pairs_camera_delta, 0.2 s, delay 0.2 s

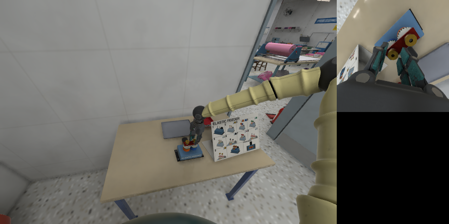R 187 193 792, 0 81 59, -67 -43 60, 34. Camera 785, 0 -81 -59

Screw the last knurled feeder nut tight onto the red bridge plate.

position x=+0 y=+0 z=+1 rotation rx=-0.1 ry=-38.2 rz=-27.6
